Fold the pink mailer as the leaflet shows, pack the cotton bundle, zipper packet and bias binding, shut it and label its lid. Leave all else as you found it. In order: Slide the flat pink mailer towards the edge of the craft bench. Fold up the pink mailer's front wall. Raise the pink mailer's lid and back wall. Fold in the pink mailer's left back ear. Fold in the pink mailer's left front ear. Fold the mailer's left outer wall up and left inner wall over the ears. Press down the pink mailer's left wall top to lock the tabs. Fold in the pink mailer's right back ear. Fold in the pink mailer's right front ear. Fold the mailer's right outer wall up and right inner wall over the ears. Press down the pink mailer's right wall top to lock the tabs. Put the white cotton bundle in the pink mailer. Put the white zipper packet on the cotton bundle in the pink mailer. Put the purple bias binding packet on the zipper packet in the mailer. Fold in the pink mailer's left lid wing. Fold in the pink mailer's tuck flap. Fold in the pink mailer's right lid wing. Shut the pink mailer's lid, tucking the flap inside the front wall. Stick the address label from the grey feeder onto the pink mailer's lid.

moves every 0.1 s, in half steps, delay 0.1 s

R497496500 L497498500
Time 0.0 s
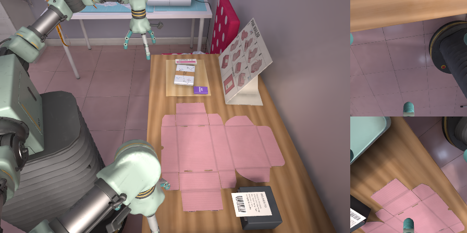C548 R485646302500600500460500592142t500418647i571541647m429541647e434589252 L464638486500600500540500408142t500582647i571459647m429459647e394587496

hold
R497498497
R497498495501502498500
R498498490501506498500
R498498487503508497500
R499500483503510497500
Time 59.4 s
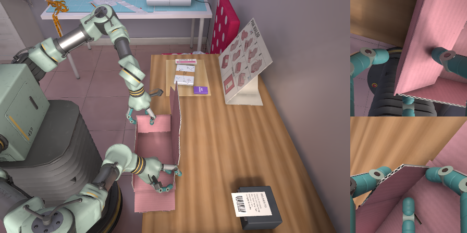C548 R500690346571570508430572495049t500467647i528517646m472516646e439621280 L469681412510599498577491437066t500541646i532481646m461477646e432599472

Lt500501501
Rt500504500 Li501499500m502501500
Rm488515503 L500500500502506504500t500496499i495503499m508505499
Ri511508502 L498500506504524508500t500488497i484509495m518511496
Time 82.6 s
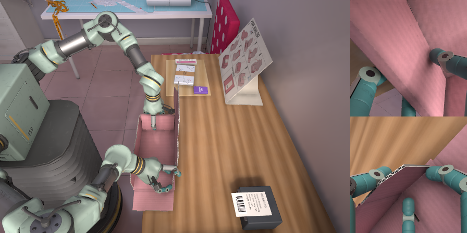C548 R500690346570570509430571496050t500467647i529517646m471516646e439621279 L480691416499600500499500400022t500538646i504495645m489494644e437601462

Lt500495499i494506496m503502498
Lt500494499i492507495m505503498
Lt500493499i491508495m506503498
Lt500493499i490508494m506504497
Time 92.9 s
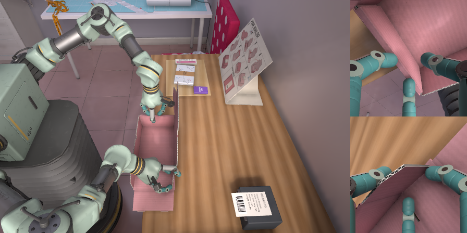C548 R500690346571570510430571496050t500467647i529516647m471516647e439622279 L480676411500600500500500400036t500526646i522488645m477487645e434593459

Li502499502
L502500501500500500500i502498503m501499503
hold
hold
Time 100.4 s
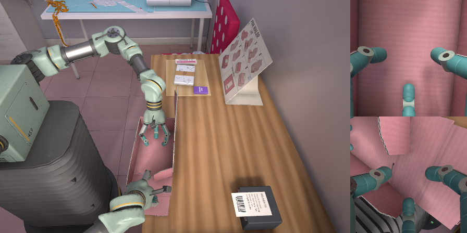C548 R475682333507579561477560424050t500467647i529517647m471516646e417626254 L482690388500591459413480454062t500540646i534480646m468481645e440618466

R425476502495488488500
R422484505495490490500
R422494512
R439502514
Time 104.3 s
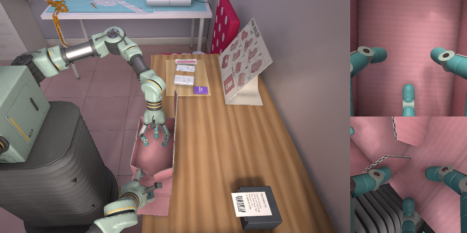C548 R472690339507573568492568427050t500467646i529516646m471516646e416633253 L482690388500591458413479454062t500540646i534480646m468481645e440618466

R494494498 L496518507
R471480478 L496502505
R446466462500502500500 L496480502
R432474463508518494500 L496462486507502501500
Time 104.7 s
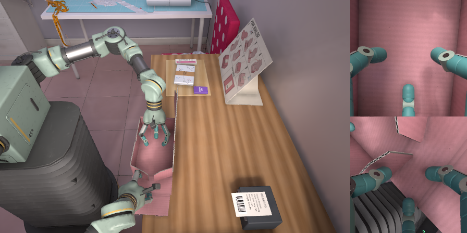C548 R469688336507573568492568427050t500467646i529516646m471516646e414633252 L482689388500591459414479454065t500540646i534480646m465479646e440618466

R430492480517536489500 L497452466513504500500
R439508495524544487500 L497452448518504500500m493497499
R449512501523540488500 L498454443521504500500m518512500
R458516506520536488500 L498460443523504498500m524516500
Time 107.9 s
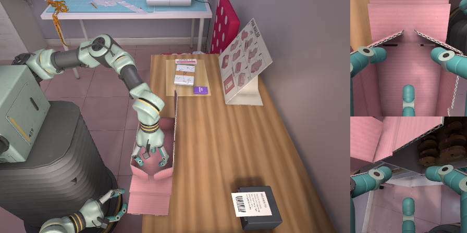C548 R451704332567538564474592471050t500467646i529516646m471516646e366669243 L482673356499598483411491455064t500540646i534480646m465480646e441604423

R513542500511520493500 L495510459
R525552505511522493500e447622575 L493516452
R540542515e482604571 L494512466
R541520519503506497500e519560545
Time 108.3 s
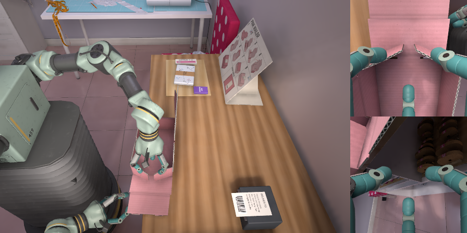C548 R454710332574533559475594479050t500467646i529516646m471516646e358684251 L481675350498598483411491455064t500540646i534480646m465480646e441606417

R528506516e524528521 L499498502
hold
hold
hold
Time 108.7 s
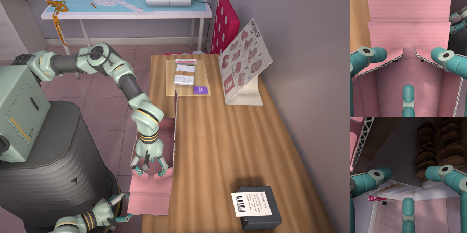C548 R460713334576531557475595481050t500467646i529516646m471516646e360692257 L481675348499598483411491455064t500540646i534480646m465480646e441607415

hold
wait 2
L496496505
R497496500
hold
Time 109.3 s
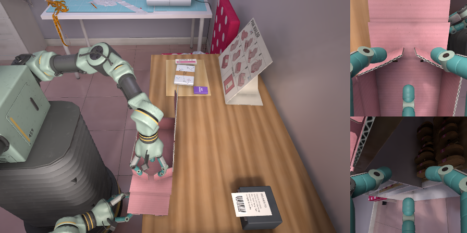C548 R460713334576531557475595481050t500467646i529516646m471516646e360692257 L481675348499598483411491455064t500540646i534480646m465480646e441607415

hold
hold
R512496502 L497526503
R523496504500498500500e523508507 L498554506
R523496504 L498576506
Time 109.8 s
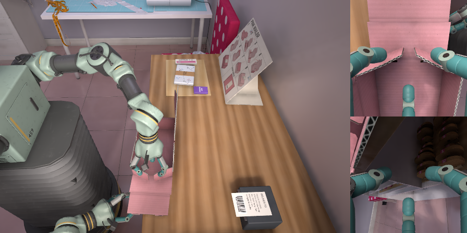C548 R461713334576531557475595481050t500467646i529516646m471516646e360692257 L481678348499598483411491455064t500540646i534480646m465480646e441607416

L498574506
L496558505
L496538505
L498518506490498499500
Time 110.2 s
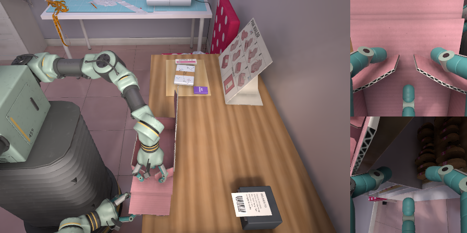C548 R463713334575531558475595481050t500467646i529516646m471516646e363693258 L481691349499598483411491455064t500540646i534480646m465480646e443615416

L496508507479498500500
L497506510463500503500
L498502512454502505500m499499502
L497500513446500505500m498499503
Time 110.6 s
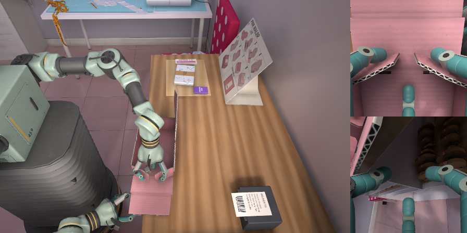C548 R463713335575531558475595481050t500467646i529516646m471516646e363693258 L481691350499595469411485456063t500540646i534480646m467481644e445618424

L497500513445500503500
L497498513445500503500m495497504
R499494502 L497498513446500505500m492496504
R499474502 L497500510462500502500m491495504e492560562
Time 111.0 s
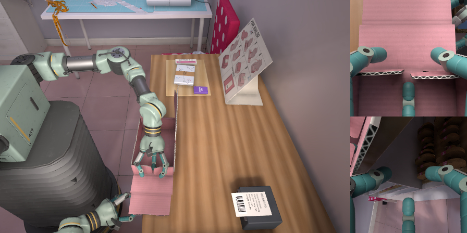C548 R463713335575531558475595481050t500467646i529516646m471516646e363693258 L481689352497580441412470464060t500540646i535480646m471483645e446628444

R502452501e506502502 Lt500499500m490494503
R502436501e509506505 Lm488493503
R500434503497500503500e515510507 Li500500501m488493503
R501432508492500509500t500498501e539494497 Lm487492503
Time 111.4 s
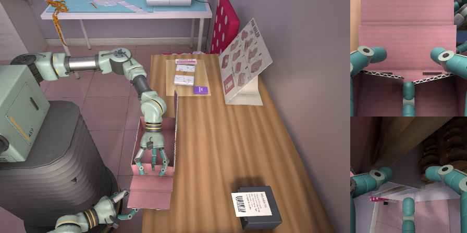C548 R463705335575531558475595481049t500468646i529516646m471516646e363693258 L481688353497573432412466467060t500540646i535480646m470483646e445633451

R500434516486498517500 Lm486492502
R499442517478496529500 Lt500500501i499500500m486491502
R497450516471492538500 Lm485491502
R498456514466488540500t500498500 Lm484491502
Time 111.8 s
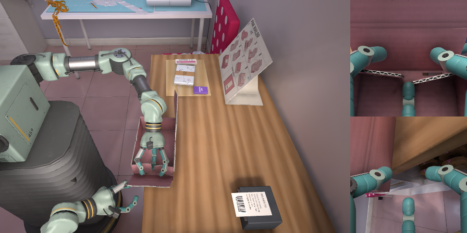C548 R463695337569546555464589471049t500468647i529516646m471516646e373690256 L481688352497573432412466467061t500540647i535480647m469482647e445634451

R497462513466484537500t500498500 Lm484490502
R498474509478486526500 Lm483490501
R498486506490494512500 Lm482490501
R500508497508504491500t500494501 L496512499499500502500t500500499i499500500m481489501
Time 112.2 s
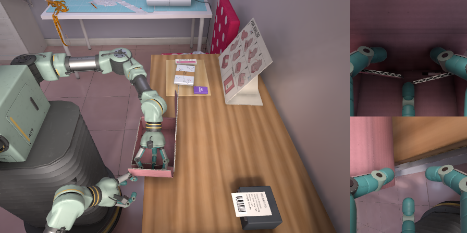C548 R462690338555567551451575455048t500470646i529516646m471516646e395677254 L481688353497572431412466468061t500540647i535480647m469482647e445634452

R499528489521514476500 Lm481489501
R498548480527516468500t500494501 Lm480489501
R498556477524514468500 L496510499502500501500
R499542483517508477500t500499500 L497504495517500501500i500500499
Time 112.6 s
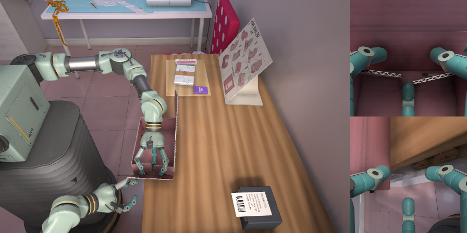C548 R463695336566552554459585467052t500464647i529516646m471516646e383683253 L481687352497572431412466468062t500540646i534480647m468481646e445634452

R499520492508504488500 L496494489537500500500m480489501
Rt500501500 L496464489541500498500m480489501
Rt500502500 L497434495533500499500i501500500m483491500
L497422516521500500500m495498500
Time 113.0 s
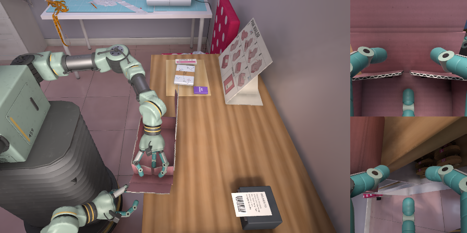C548 R463699334571544555465590473052t500464647i529516646m471516646e371689255 L481685351497585447412473462073t500540646i534480646m453472648e446624443

Rt500502499 L496430541514500499500m511507500
L498456580511500499500m515509499
Rt500501500 L499480607510500498500m514508499
L498510617508500499500
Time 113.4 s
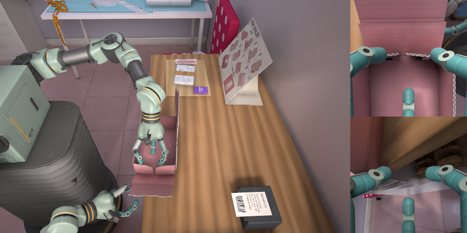C548 R463699334571544555465590473050t500467646i529516646m471516646e371689255 L481674360497589455411477460068t500540646i535480646m460477647e444612443

L498534611
L500562597
L501576582502500501500
L499566554
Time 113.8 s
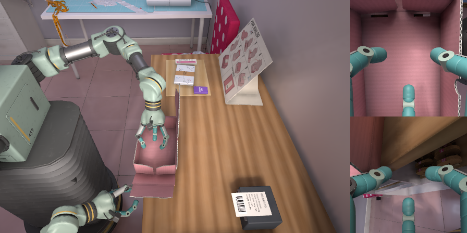C548 R463699334571544555465590473050t500467647i529516646m471516646e371689255 L481682380498590457411478459064t500540646i535480646m465480647e441614459

L498544527
L496528507e503516500
L499522502e504510493
L497518500
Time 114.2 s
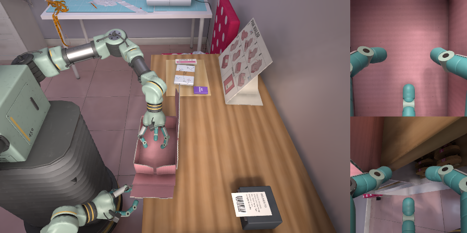C548 R463699334571544555465590473050t500467647i529516646m471516646e371689255 L481690385498591458412478459062t500540646i535480646m467482645e441619464

L497516497m497498502
Lm495496503
Lm493495504
Lm492494504
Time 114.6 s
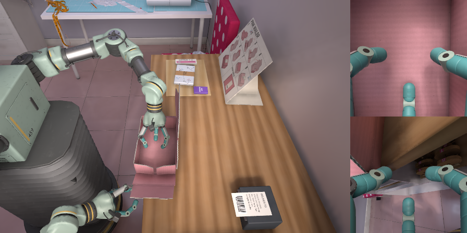C548 R463699334571544555465590473050t500467647i529516646m471516646e371689255 L482691386498591459412479458060t500540646i535480646m470484644e441619464

Lm492493505
Lm491493505
R500488503499494502500t500499500 L495514496m490492505
R503468505495484506500 L496520499m489491504
R510450506489472509500 L497524500m488491504
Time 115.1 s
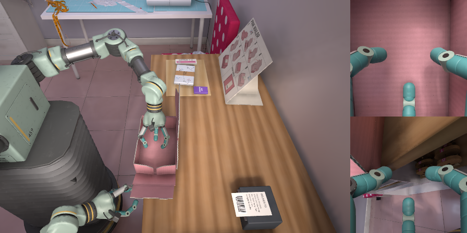C548 R463699334570545555465590473050t500467647i529516646m471516646e372688255 L482690386498591459411480458060t500540646i535480646m470483645e441619463

R515444504486462514500 Lm487490504
R519446503484456513500 Lm485489505
R520446501484450513500t500498500 Lm483487505
R522446505484448513500 Lm482486505
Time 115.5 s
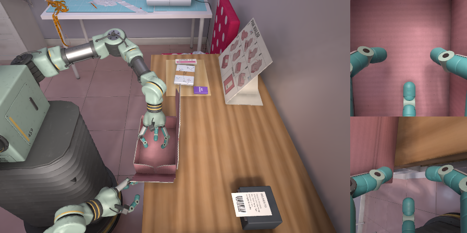C548 R464691336554554564466584458049t500468647i529516646m471516646e385673248 L482691386498591459411480458059t500540646i535480646m471485644e441619464

R524446512483450511500 Lm481485505
R524450521481452510500 Lm479484505
R528452529477456509500 Lm478483505
R531452534472458508500 Lm477482504
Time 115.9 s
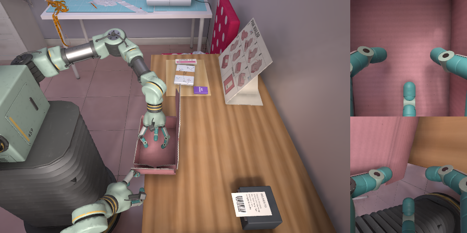C548 R468682337529564571477577440050t500468646i529516646m471516646e401665251 L482691386498591460412480458059t500540646i535480646m471485645e441619464

R533452536471458507500 Lm476481504
R532456540471464507500 L496522499m476481504
R531466544469474505500 Lm476480503
R527476552468484504500t500498501 Lm475480503
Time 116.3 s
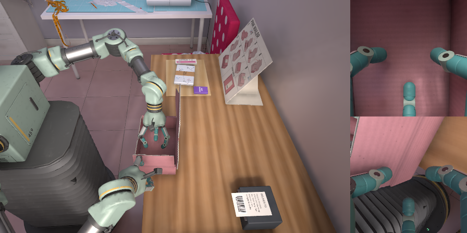C548 R473674343507577563492564423050t500468646i529516646m471516646e422655262 L482690386498591459411480458060t500540646i535480646m470484645e441619464

R524486552465490502500 Lm475479503
R518494550460494500500t500496501 Lm474479503
R510504540453498500500 Lm474479502
R505516531448500500500 Lm473478502
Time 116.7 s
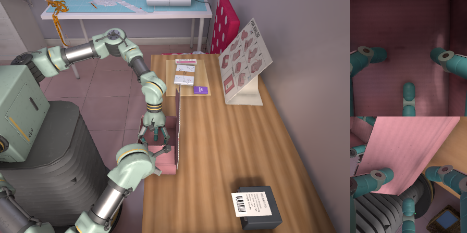C548 R477671350500588548498548413048t500470646i529516646m471516646e436644275 L482690386498591459411480458060t500540646i535480646m470483645e441619464

R503528521445502500500t500495501
R501538511448502500500t500495501
R500544503455502501500t500497501 Lm472477501
R501546496467500501500t500499501 Lm471477501
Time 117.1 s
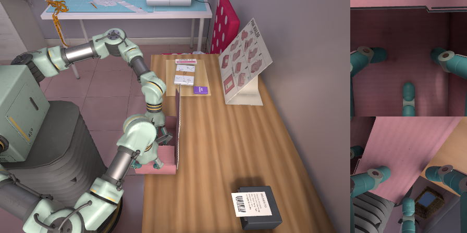C548 R478675355500599514498514401052t500464647i529516646m471516646e444633288 L482690386498591459411480458060t500540646i535480646m470483645e441619464

R501546493t500501501
R499536492t500502500 Lm470477501
R500524494t500502500 Lm470476501
Rt500502500
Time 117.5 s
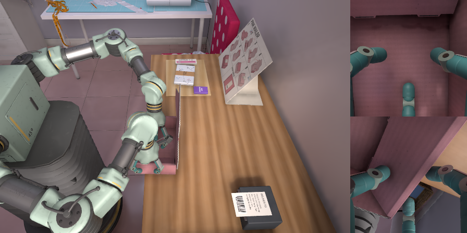C548 R478683353500600500498500400052t500465647i529516646m471516646e446632292 L481690386498591459411479458061t500540646i535480646m469482645e441619464

Lm470476500
Rt500502500 Lm469476500
hold
R500504500i496498500m504498500
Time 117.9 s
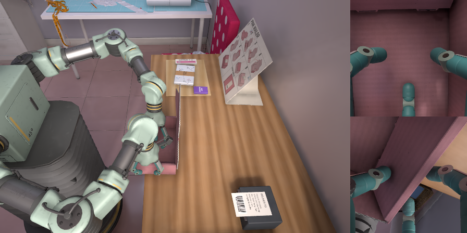C548 R478684353500600500498500400051t500466647i529516646m471516646e446633292 L481690385498591459411479458061t500540646i535480646m469482645e441619464

R501508498 Lm468476500
R501510498i496498500m504498500
R501512498i496498500m504498500 Lm468475500
R501512498i496498500m504498500 Lm468475499
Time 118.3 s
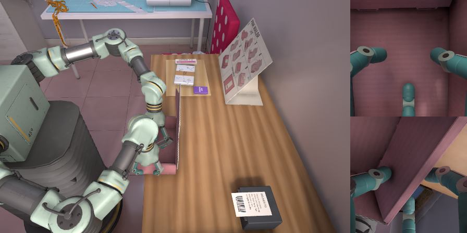C548 R478685353500600500498500400045t500466647i525515646m475515646e446633292 L481690385498591459411479458061t500540646i535480646m469482645e441619463

R504514498i496498500m504498500
R504514498i496498500m504498500
R503512500i496498500m504498500 Lm468475499
R501510498i496498500m504498500
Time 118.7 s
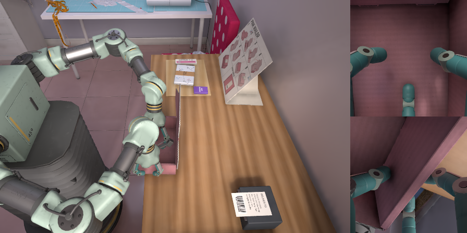C548 R479687352500600500498500400039t500466647i521512646m479512646e446634292 L481690385498591459411479458062t500540646i535480646m468482645e441619463

R500510500i496497500m504497500
R500510500i496497500m504497500
R500510500i496497500m504497500e500518503 Lm468476500
R500510500i496498500m504498500e500518503
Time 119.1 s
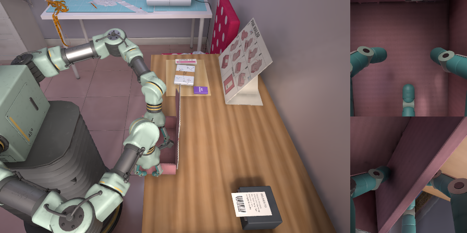C548 R479688352500600500498500400032t500466647i517510646m483510647e446635291 L481690385498591459411479458062t500540646i535480646m468481644e441619463

R500508500i496498500m504498500e502510504
R500508500i496498500m504498500 Lm469476500
R500506500i496498500m504498500
Ri496497500m504497500
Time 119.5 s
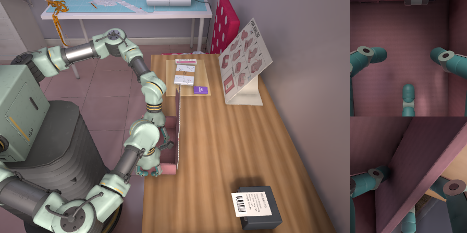C548 R479690352500600500498500400026t500465647i512507647m488507647e446637292 L481690385498591459411479458062t500540646i535480646m468481644e441619463

Ri496497500m505497500
Ri495497500m505497500
Ri495497500m501500500
Ri498499499m502499499 Lm469477500
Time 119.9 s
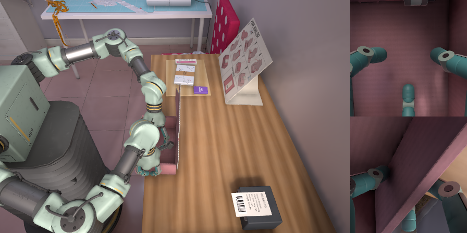C548 R479690352500600500498500400020t500465647i509505647m492505647e446637291 L481690385498591459411479458062t500540646i535480646m468481644e441619463

Rt500515495i485491489m515490489 Lm469477501
Rt500528488i472483474m530482474
Rt500538481i464478461m537478461 Lm470477501
Rt500535482i465479462
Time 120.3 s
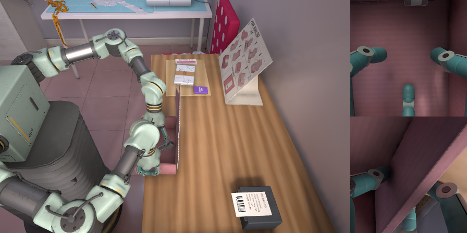C548 R479690352500600500498500400014t500468646i505504646m494504646e446637291 L481690385498591459411479458062t500540646i535480646m468481644e441619463

hold
Rt500526486i464481463m536481463
Rt500522488
Ri464482464
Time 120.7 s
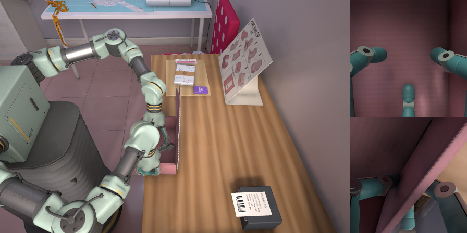C548 R479691352499600499498499400003t500481642i505500644m496500644e445638291 L481690385498591459411479458062t500540646i535480646m468481644e441619463

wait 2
R499496504i464482463 Lm471478501
R499494504
hold
R499492504
hold
Rt500523487m536482463 Lm472478501
Lm472478502
hold
Rm537482463
Ri463482463
Lm472478502
Ri463482462m537482462
Rt500524487
Lm473478502
hold
R499496504t500524486
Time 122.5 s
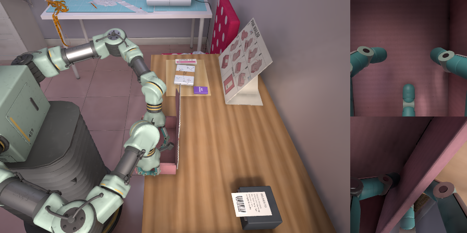C548 R479690352499600499498499400003t500480643i505500645m496500645e445637291 L482690385498591459411479458062t500540646i535480646m468482644e441619464

R499502504i462482461m537481461
R499506504
R499510504
R499514504
hold
Lm473479502
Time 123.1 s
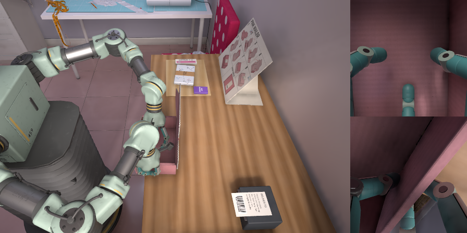C548 R479690352500600500498500400003t500480643i505500645m496500645e445638291 L481690385498591459411479458062t500540646i535480646m468481644e441619463

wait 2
R499510504t500514494i476488482m524488482
R499508504t500501500i497499499m503499499
R500506506t500499500i501501500m499500500
Rt500497500i502501500m498501500 Lm473480502
